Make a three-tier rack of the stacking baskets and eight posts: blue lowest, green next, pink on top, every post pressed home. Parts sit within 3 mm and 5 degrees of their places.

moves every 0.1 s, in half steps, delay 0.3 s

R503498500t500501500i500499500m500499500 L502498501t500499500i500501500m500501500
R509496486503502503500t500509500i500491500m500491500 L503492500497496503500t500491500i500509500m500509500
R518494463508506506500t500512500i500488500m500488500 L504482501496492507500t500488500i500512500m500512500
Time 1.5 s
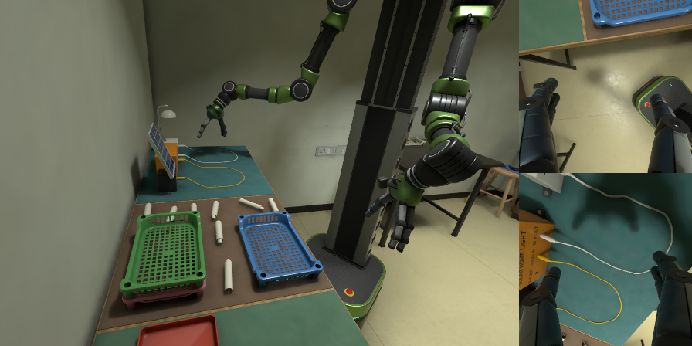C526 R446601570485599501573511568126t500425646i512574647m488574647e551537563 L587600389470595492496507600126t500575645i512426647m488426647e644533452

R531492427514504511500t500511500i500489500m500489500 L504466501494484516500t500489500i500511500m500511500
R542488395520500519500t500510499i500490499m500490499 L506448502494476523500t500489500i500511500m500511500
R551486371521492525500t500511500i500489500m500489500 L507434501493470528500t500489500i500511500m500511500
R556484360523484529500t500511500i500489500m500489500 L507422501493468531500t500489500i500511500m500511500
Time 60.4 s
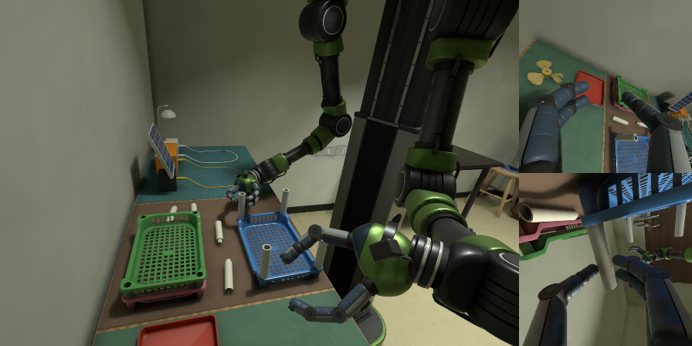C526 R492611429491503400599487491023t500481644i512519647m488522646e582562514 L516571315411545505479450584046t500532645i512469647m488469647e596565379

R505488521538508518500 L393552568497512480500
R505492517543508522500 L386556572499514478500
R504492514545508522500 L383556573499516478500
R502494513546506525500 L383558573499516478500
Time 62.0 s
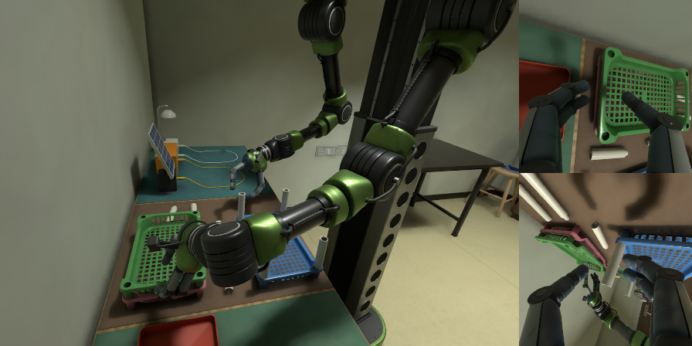C526 R492607440466565432590544498048t500467646i512532647m488532646e588554534 L457611350446583516477467592046t500532645i512469647m488469647e562553373

R487498506539494533500
R485498507539492533500
R481498506539492533500
R479498505539492533500
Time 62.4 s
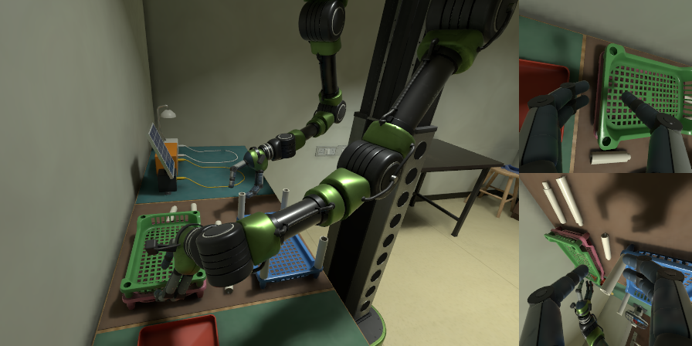C526 R490607442456571445581558512048t500467645i512532647m488532646e583554538 L457613350448584515476469592046t500532645i512469647m488469647e560552373

R475500504539492533500
R471500503539490533500
R468500501539490533500
R465500498540488531500
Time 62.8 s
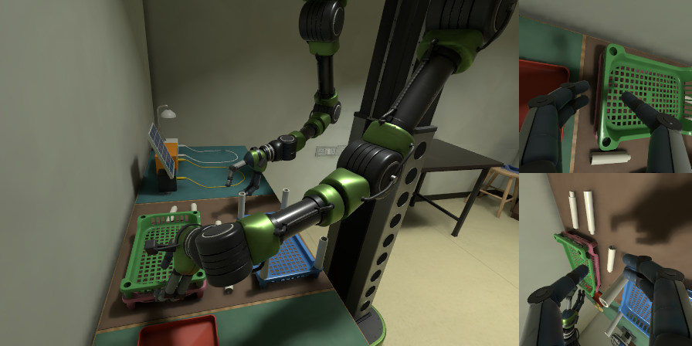C526 R486607443445573459568567528048t500467645i512532647m488532646e578555539 L457613350448584515476469592046t500532645i512469647m488469647e560552373

R459502496541486529500
R453502494541484529500
R446502492541482527500
R441502488540478525500
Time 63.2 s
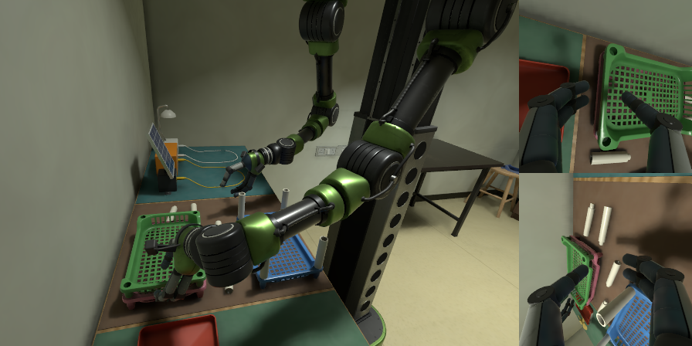C526 R481607443435570471554570547048t500467646i512532647m488532646e576557536 L457613350448584515476469592046t500532645i512469647m488469647e560552373

R436504484539474522500
R431504480538472520500
R426506476537468515500
R423506471536464513500
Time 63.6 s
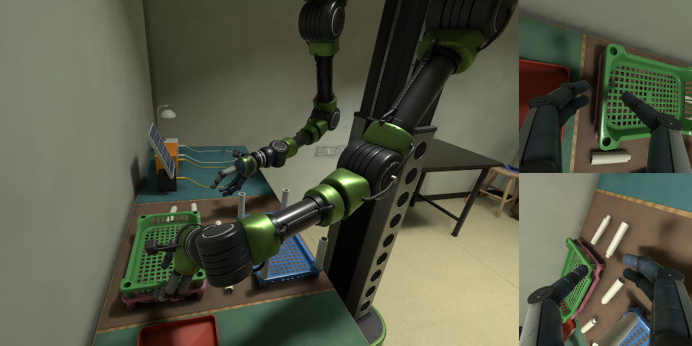C526 R472607442427565478538564567048t500467646i512532647m488532646e575560529 L457613350448584515476469592046t500532645i512469647m488469647e560552373

R423506466533460509500
R423504460529458508500
R423504454526456505500
R423502447524454504500
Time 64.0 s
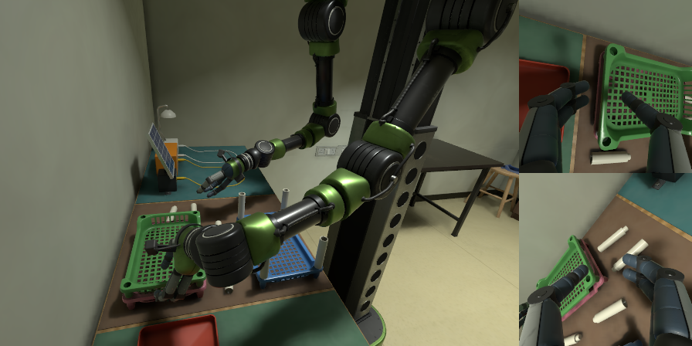C526 R460608437425563478519552584048t500467645i512532647m488532646e572564518 L457613350448584515476469592046t500532645i512469647m488469647e560552373

R426502440521452501500
R431502436520454498500
R446508443516462497500
R462514457511472498500
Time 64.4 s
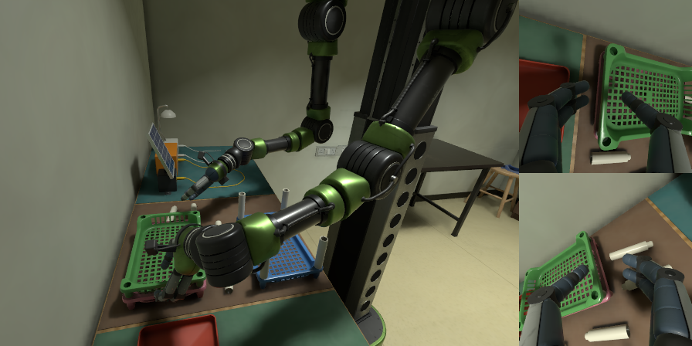C526 R448609429429564470496539592048t500467645i512532647m488532646e562568507 L457613350448584515476469592046t500532645i512469647m488469647e560553373

R479514476
R491508488
R498502495500496500500
hold
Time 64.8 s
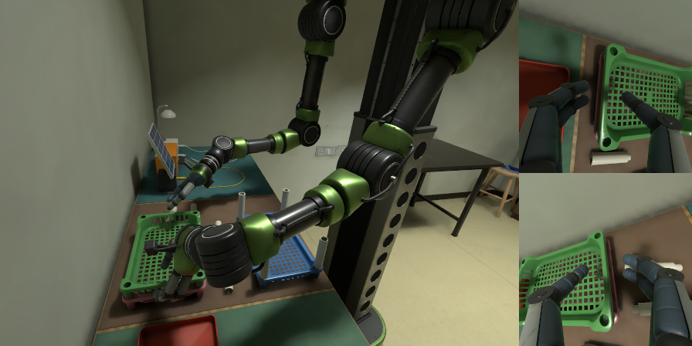C526 R440611420436567462478531592048t500467646i512532647m488532646e548569499 L457613350448584515476469592046t500532645i512469647m488469647e560553373

hold
hold
R502498501
hold
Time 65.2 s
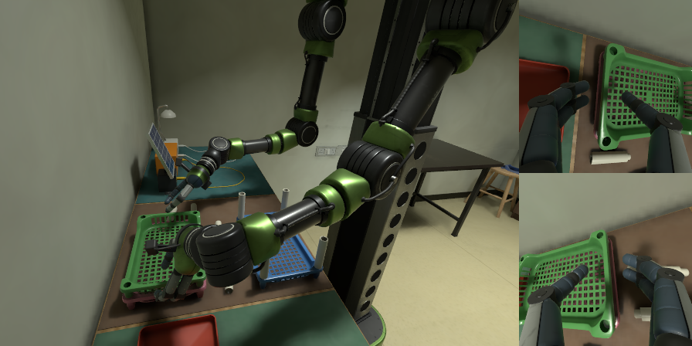C526 R439612419437567461476531592048t500467646i512532647m488532646e546569497 L457613350448584515476469592046t500532645i512469647m488469647e560553373

R504498501
R504498499
hold
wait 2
R502510501t500504500i500495500m500496500 L501510503t500496500i500505500m500505500
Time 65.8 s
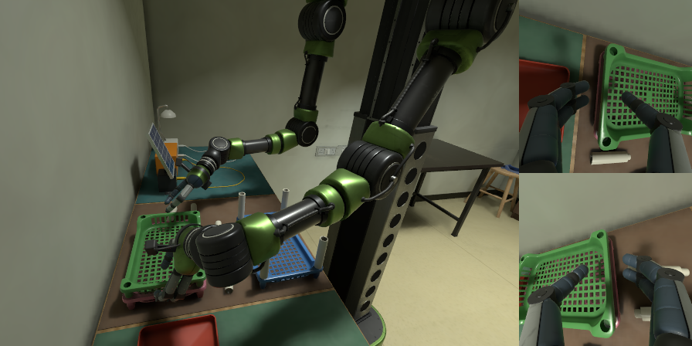C526 R439612419437567461476531592048t500467646i512532647m488532646e546569497 L457613350448584515476469592046t500532645i512469647m488469647e560553373

R503522499t500505500 L501520504t500495500
R503530497t500505500i500495500m500495500 L502530507i500505500m500505500
R502532494t500505500i500495500m500495500 L499530508t500495500i500505500m500505500
R503526492t500505500i500495500m500496500 L500526511t500496500i500505500m500505500
R503518491t500505500i500495500m500496500 L498518512t500496500i500505500m500505500
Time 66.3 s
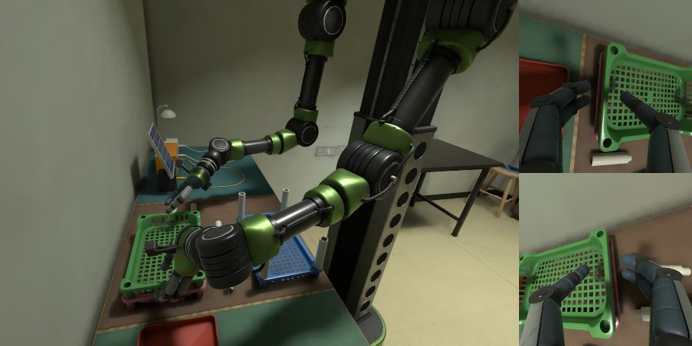C526 R439613419437567461476531592043t500469646i512529647m488530646e546569497 L457614350448584515476469592040t500529645i512472647m488472647e560552373

R503510492t500505500i500495500m500496500 Lt500496500i500505500m500505500
Rt500505500i500495500m500496500 Lt500496500i500505500m500505500
Rt500505500i500495500m500496500 L501500503t500496500i500505500m500505500
Rt500505500i500495500m500496500 Lt500496500i500505500m500505500
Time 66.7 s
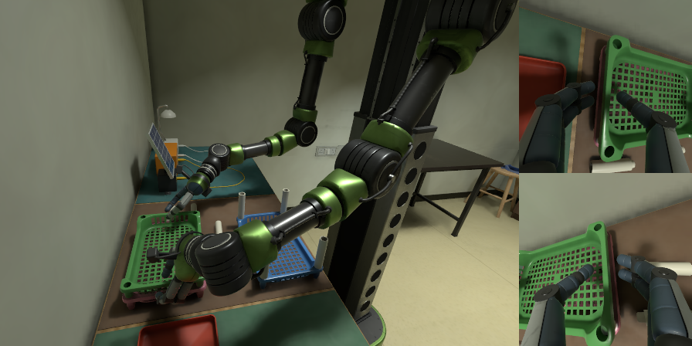C526 R439618417437567461476531592032t500475646i512524647m488525646e545569497 L456619352448584515476469592029t500524645i512477647m488477647e559552373

Rt500505500i500495500m500496500 Lt500496500i500506500m500506500
Rt500505500i500495500m500496500 Lt500496500i500506500m500506500
Rt500505500i500495500m500496500 Lt500496500i500506500m500506500
Rt500505500i500495500m500496500 Lt500496501i500506500m500506500
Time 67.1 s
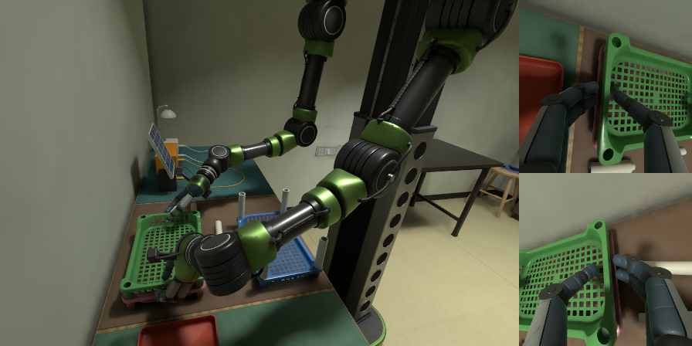C526 R439619417437567461476531592021t500481646i512518647m488521646e544569496 L456619352448584515476469592019t500519645i512483647m488483647e559552373

Rt500505500i500494500m500496500 Lt500496500i500501499m500506499
Rt500505500i500499499m500496500 Lt500495500m500506500
Rt500505500i500500499m500496500 Lt500499500i500503499m500501500
Rt500500499m500496500 Lt500491496i500512496m500506497
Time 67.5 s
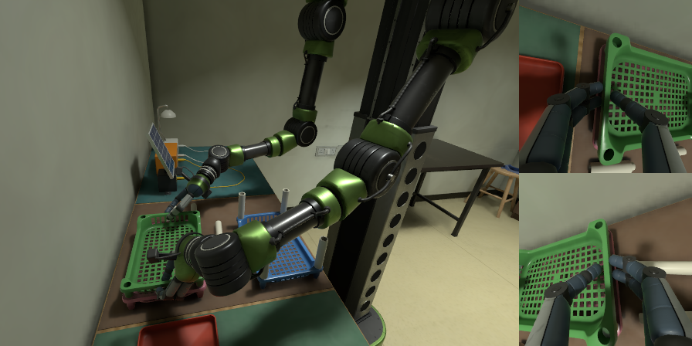C526 R439619417437567461476531592011t500487646i512513647m488516646e544569496 L456619352448584515476469592009t500515645i512488647m488490647e559552373

Rt500499499m500496500 Lt500482490i500519492m500513492
Rm500496501 Lt500475485i500523489m500518490
R502494501m500496500 L502494501m500516491
R502490501m500495500 L504488501t500477487
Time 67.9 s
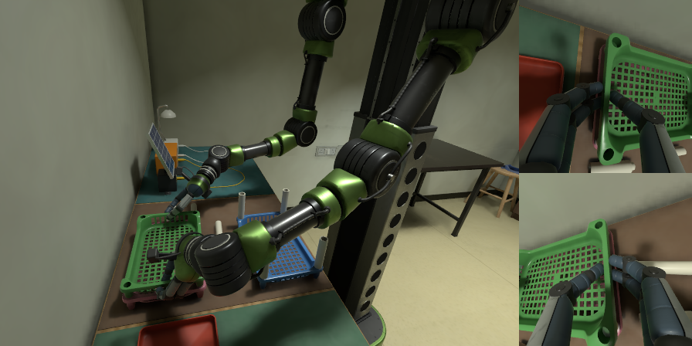C526 R439619417437567461476531592005t500491646i512514647m488512646e544569496 L456619352448584515476469592004t500512646i512489647m488494646e559552373

R502480501t500504498i500496498m500496498 L504480501i500523489
R502470501t500512494i500490496m500491495 L504470501m500515492
R502454501t500514494i500489496m500489495 L503452503500500500500
R502438501t500515493i500489496m500488494 L501436503
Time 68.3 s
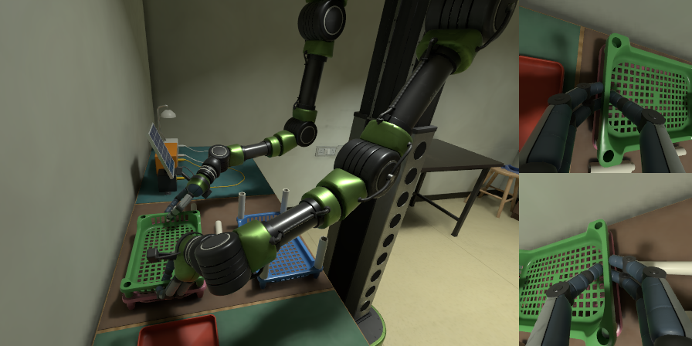C526 R439618417437567461476531592005t500489645i512513647m488508647e544569496 L456619352448584515476469592001t500510644i512489647m488496645e559552373

R502422501t500516492i500488495m500488494 L501420503
R502414501 L502414501
R502418501t500515493 L504420501500500500500
R501430503 L502430501
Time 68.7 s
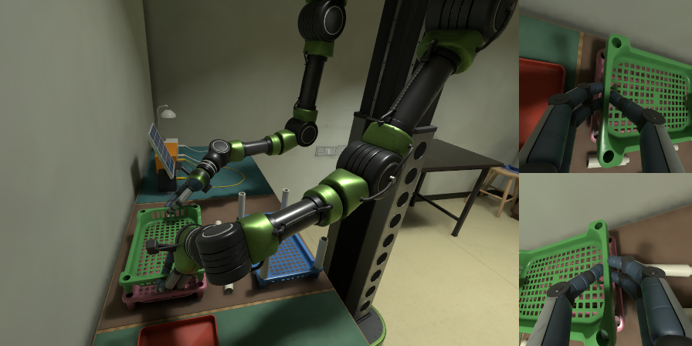C526 R439612417437567461476531592001t500491644i512511646m488507646e545569497 L456613352448584514476469592001t500510644i512489647m488496645e561553375

R501452503 L502452501
hold
hold
hold
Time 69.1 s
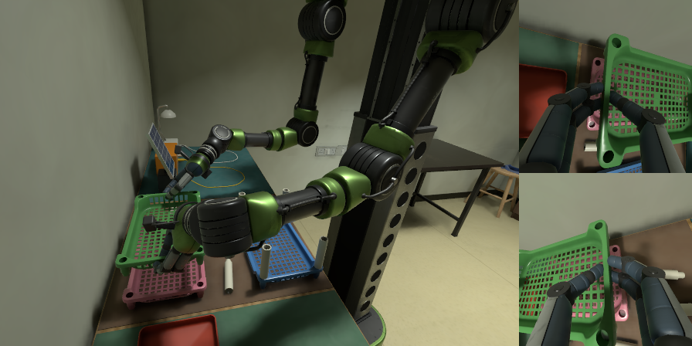C526 R440601417437567461476531592001t500491644i512511646m488507646e546569497 L456602352448584514475469592001t500510644i512489647m488496645e562555376

hold
hold
hold
R511480504499500502500 L511480504499500502500
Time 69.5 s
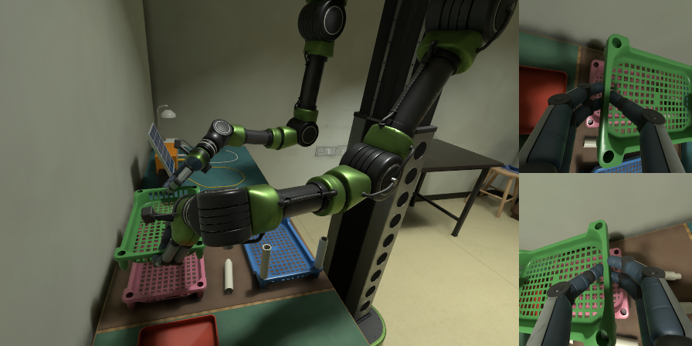C526 R439597417437567461476531592001t500491644i512511645m488507646e546569497 L456598352448584514475469592001t500510644i512489647m488496645e562555376

R525464507499500504500 L525464507499500504500
R553450512 L555450513
R580450520499500504500 L582448520501500504500
R601456525 L605456526
R613468529499498502500 L617468530501498503500
R617482530t500516492i500487494m500487494 L621484530i500524488m500514493
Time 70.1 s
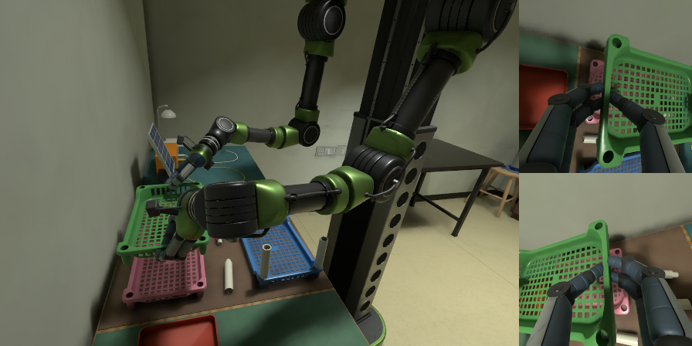C526 R442593418437567461475531592001t500491644i512511645m488507646e549569499 L459594353447584513476470592001t500510644i512489647m488496645e565557377

R617494530t500518490i500485493m500485493 L623494531
R619502529500498500500t500521488i500483492m500484492 L623502531
R619504529t500522487i500482492m500483491 L623504531500500500500
R620504532 L625506531
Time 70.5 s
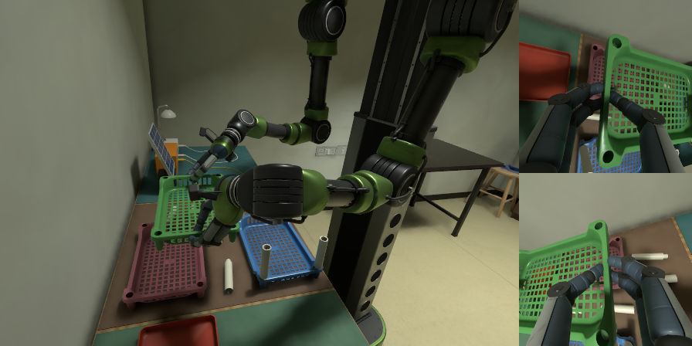C526 R459587422436566460475531592000t500491644i512511645m488507646e562568507 L476588357445583513475469592001t500510644i512490647m488496645e579564385

R620504532t500519490i500484493m500485493 L625506531
R620506532499498502500t500516492i500487494m500488494 L625508531501498498500
R618506531t500518490i500485493m500486493 L625508531
R617510530500498500500t500520489i500483493m500484492 L620508532
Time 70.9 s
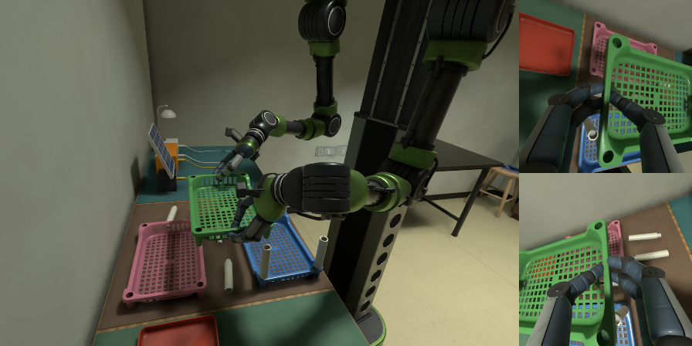C526 R477588426436566460474530592000t500492644i512511645m488506646e574563520 L495588362445583513475469592001t500510644i512490647m488496645e594568394

R613510529t500522488i500482492m500483492 L617510530500500500500
R599512526498498499500 L601514525500500500500
R580514520 L582516520
R553510512497496501500 L553514512
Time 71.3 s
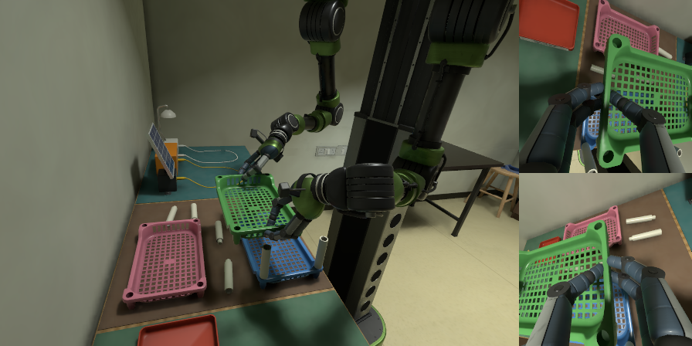C526 R496589431436566460474530592000t500491644i512511645m488506646e579555538 L514590367445583512473469591001t500510644i512490647m488496645e607569406

hold
R513502500t500520489i500484493m500485492
Rt500515493i500488495m500489495
hold
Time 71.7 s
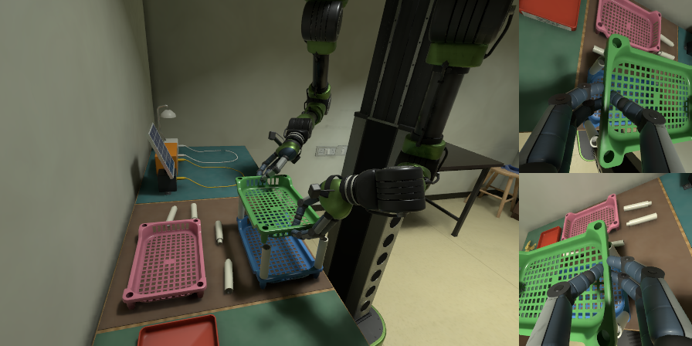C526 R509591435436566459473530591000t500491644i512510645m488506646e570549554 L528592371445583512473469591001t500511644i512490647m488496645e614567417

hold
Lm500513494
hold
R501500498
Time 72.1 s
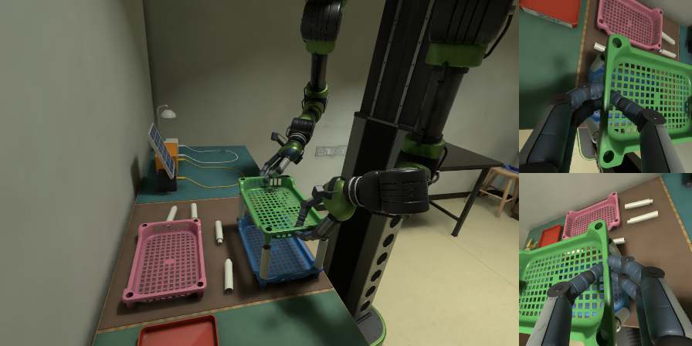C526 R511592435437565459472531591000t500491644i512511646m488506646e568548555 L530592371445583512473469591001t500511644i512490647m488496645e614567417

R501502498 L501500498
hold
hold
L500500500
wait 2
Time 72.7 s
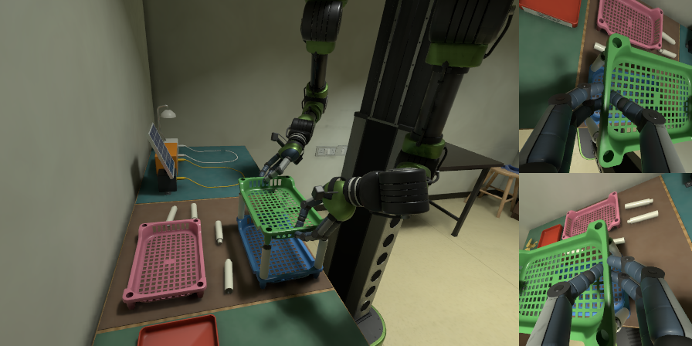C526 R511592435437565459472531591000t500491644i512511646m488506646e568548555 L530592371445583512473469591001t500511644i512490647m488496645e614567417

R503502499501500498500 L500504500
R503504499 L500506500501502498500
R503508499 L502508501
R502508501501500498500 L502510501
R500508500 L502510501
R500510500 L502510501
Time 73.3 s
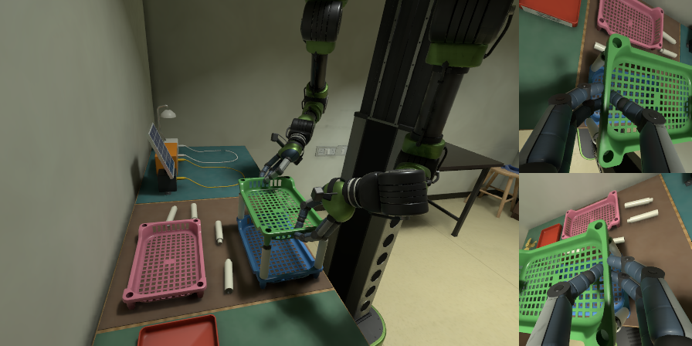C526 R511592435437566459472530591000t500491644i512511646m488506646e568548555 L529593371446583512473469591001t500511644i512490647m488496645e614567417

R503512499 L502512501
R503516499 L500516500
R503518499 L500518500
R502518501 L500518500
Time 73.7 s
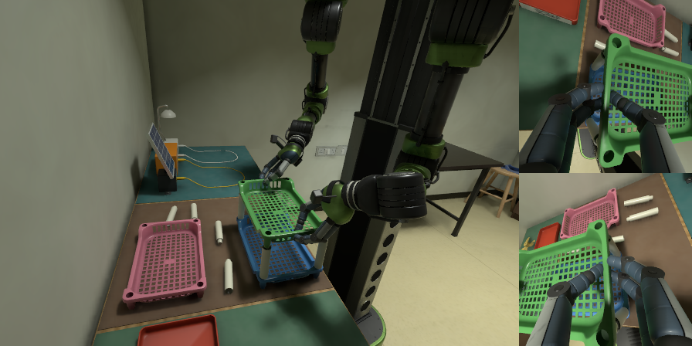C526 R511594435437566459473530591000t500491644i512511646m488506646e568549554 L529595371446583512473469591001t500511644i512490647m488496645e614567417

hold
hold
R502502501t500517491i500485493m500487494 L502504501
Rt500520489i500483492m500485492 L502502501
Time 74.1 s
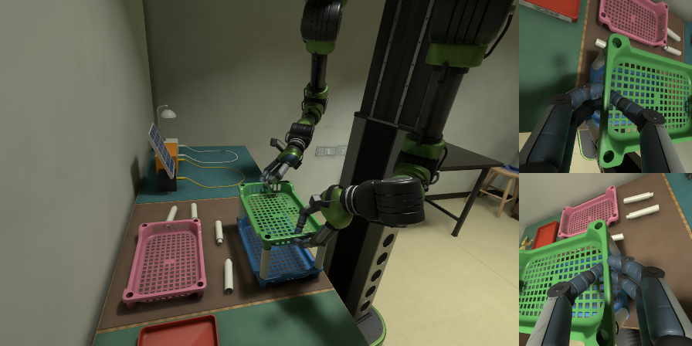C526 R511597435437566459473530591000t500491644i512511646m488506646e568549554 L529597371446583512474469591000t500511644i512490647m488496645e614567417

R500500500t500522487i500482491m500483491 L500500500
hold
Rm500484492 Li500524487m500512494
hold
Rt500519490i500484493m500486493
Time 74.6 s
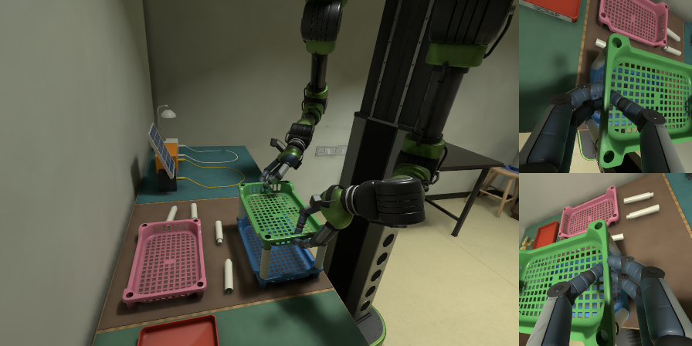C526 R511597435437566459473530591000t500491644i512510645m488506646e568549554 L529597371446583512473469591000t500511644i512490647m488496645e614567417

Rt500515493i500488495m500490495
Rt500511495i500491496m500492497 Lt500483491i500519491m500509496
Rt500504498i500497499m500497499 Lt500494498i500507498m500503499
Rt500499500i500501500m500501500 Lt500501500i500499500m500499500
Rt500498500i500502500m500502500 Lt500502500i500498500m500498500
Rt500497500i500503500m500503500 Lt500503500i500497500m500497500
Rt500497500i500504500m500504500 Lt500504500i500496500m500496500
Rt500486500i500513500m500515500 L500500500500498500500t500513500i500488500m500483501
Rt500481501i500518501m500521501 Lt500518500i500482499m500477501
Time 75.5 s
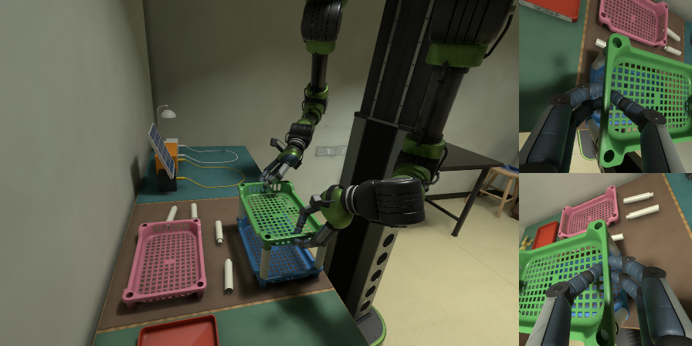C526 R511597435437566459473530591004t500489644i512512646m488508646e568549554 L529597371446583512474469591005t500513645i512488647m488495645e614567417

Ri500514501 Lt500514501i500485500m500480501
Rm500511500
L502500501t500503500m500494500
hold
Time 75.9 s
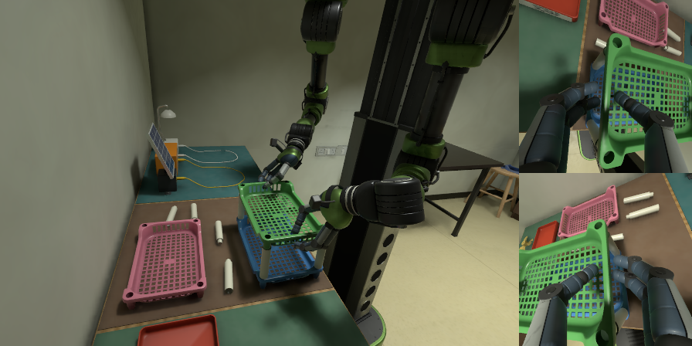C526 R511597435438567459473530591026t500478645i512523646m488520646e568549554 L529597371446583512473469591027t500524645i512478647m488482646e614567417

Rt500499500i500501500m500501500
hold
hold
hold
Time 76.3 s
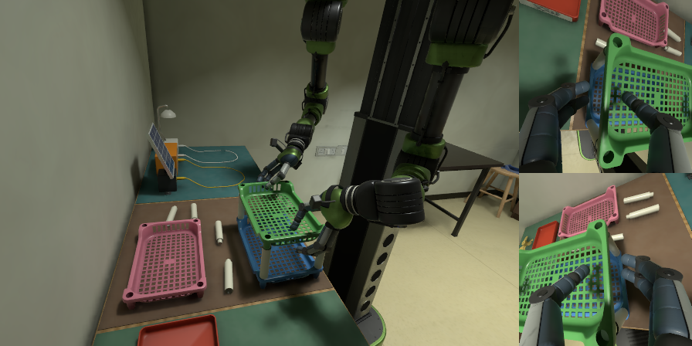C526 R511597435438566459473530591045t500468645i512531647m488530647e568549554 L529598371446583512473469591046t500532645i512469647m488469646e614567418

hold
L500498500
R502498501
hold
R502496501 L501496498
R500480506 L503480492500498500500
R498464512502498505500 L502462488499494497500
R496458518510492514500 L491450484496482494500
R498464518519486526500 L474448484493468489500
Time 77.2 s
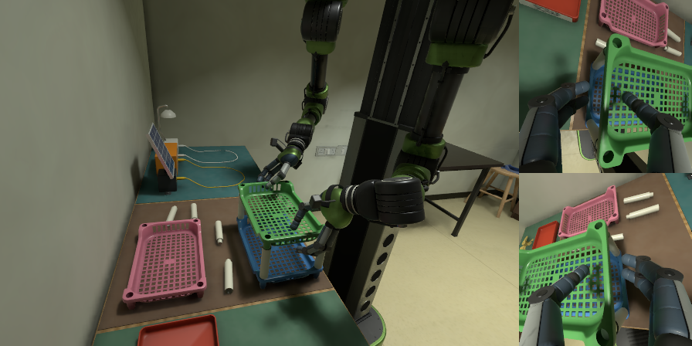C526 R511596435438567459473530591045t500468645i512531647m488531647e568549554 L529597371446583512473469591046t500532645i512469647m488469646e614567417

R499472521525480532500 L445452483495458485500
R499476521528478535500 L417456483497454484500
R499480521530478536500 L391462483501452485500
R499484521530478536500 L374472483505452485500
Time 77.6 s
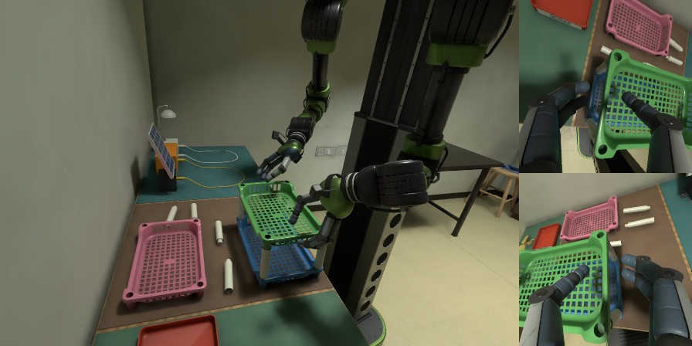C526 R510591438434564460466522591045t500468645i512531647m488531647e570547556 L527590368449586504462473588046t500532645i512469647m488469646e614567416

R499486521532478537500 L367482485509452486500
R498490523532478535500 L367492487513452488500
R500492523532478535500 L374502490515452486500
R500494523532478535500 L384510493517452487500
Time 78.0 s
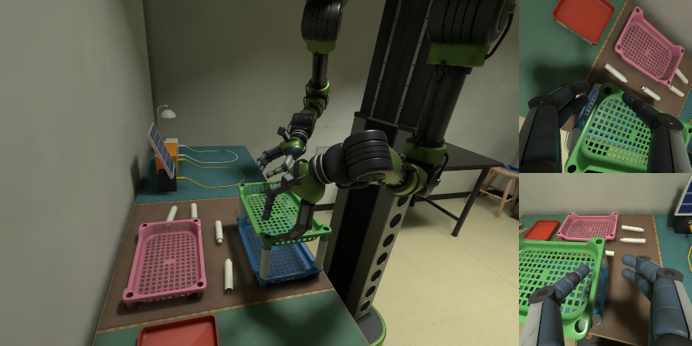C526 R510587441427556461453500588045t500468645i512531647m488531647e570545559 L511585365458590493438477575046t500532645i512469647m488469646e610569408

R500496523532478535500 L396520495519452488500
R500498523533476533500 L408528495520452486500
R502498524533476533500 L425540497518454485500
R502500524534476531500 L439550500519454483500
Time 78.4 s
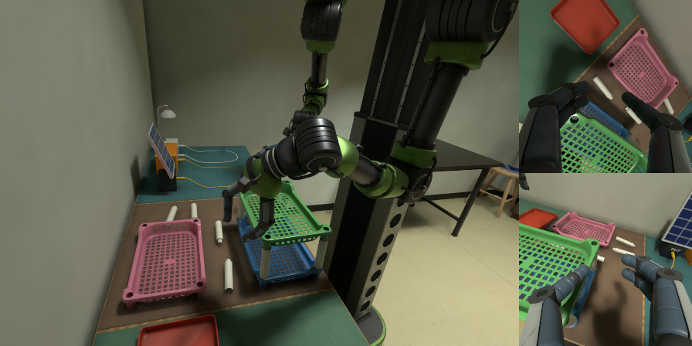C526 R509586445422548461445476580045t500468645i512531647m488531647e570542561 L492586363467594491419477555046t500532645i512469647m488469646e596568398

R503500522536476532500 L456562504517454483500
R501502522536478532500 L475574506517454483500
R500504523536478532500 L499590510516454480500
R500504523536476530500 L521602514516456480500
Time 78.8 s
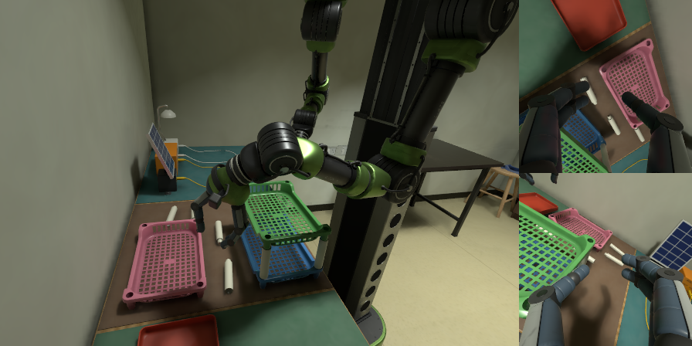C526 R509586448419541458442452566045t500468645i512531647m488531647e570540564 L480592362478597494407481530046t500532645i512469647m488469646e585566394

R500506523536476530500 L547612518514458479500
R503506522537476528500 L563616520512462479500
R503506522537476528500 L560604517509470482500
R503508522537476528500 L548584513505480487500
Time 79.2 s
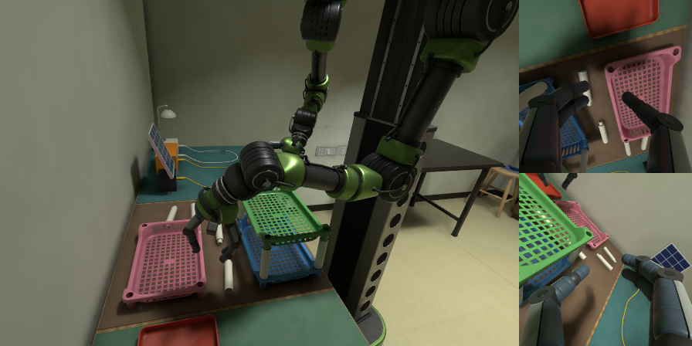C526 R509586452418535455445431547045t500468645i512531647m488531647e570538566 L479606364490599499401490505046t500532645i512469647m488469646e582566394

R500508523537476528500 L530552506
R501508522538476526500 L516528503
R499508521538476526500
R501508522538476524500
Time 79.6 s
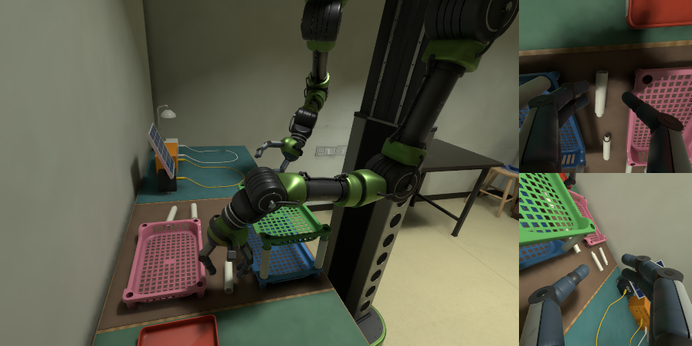C526 R509587455419532451452416525045t500468645i512531647m488531647e571536567 L488622367499600503401499489046t500532645i512469647m488469646e587567397

R501510522538474524500
R501510522539474522500
R500510519541474523500
R500508519541476523500
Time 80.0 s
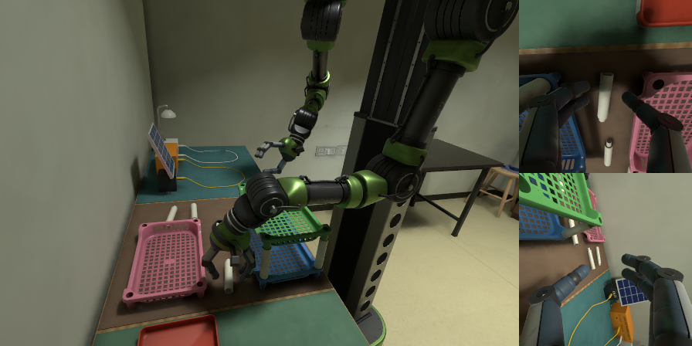C526 R509589458422531446463407501045t500468645i512531647m488531647e572535568 L489625367500600503401500487046t500532645i512469647m488469646e588567397

R500508519541476521500
R500510519540474520500
R498510516540474518500
R500510517540474518500
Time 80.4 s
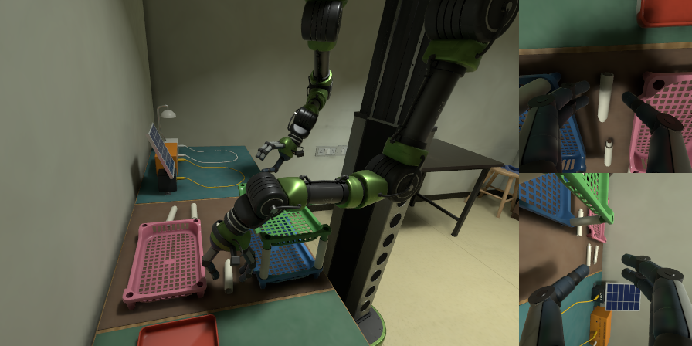C526 R509590461426533442476406476045t500468645i512531647m488531647e574534568 L489625367500600503401500487046t500532645i512469647m488469646e588567397

R501508515540474518500
R501508515540472518500
R499508515540472518500
R500508513541472516500
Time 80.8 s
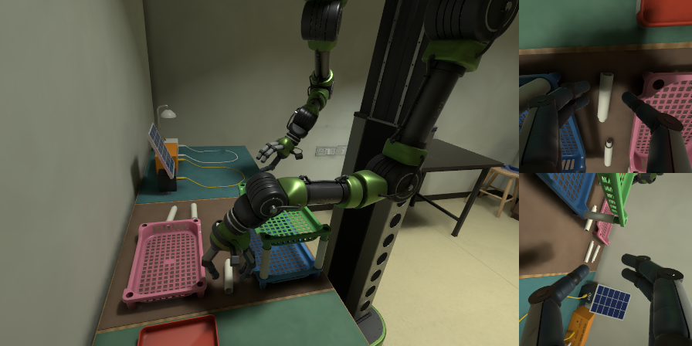C526 R508592464430539440491412454045t500468645i512531647m488531647e576534568 L489625367500600503401500487046t500532645i512469647m488469646e588567397

R500508513541472516500
R500506511541472516500
R500506511541472516500
R499506510542474515500
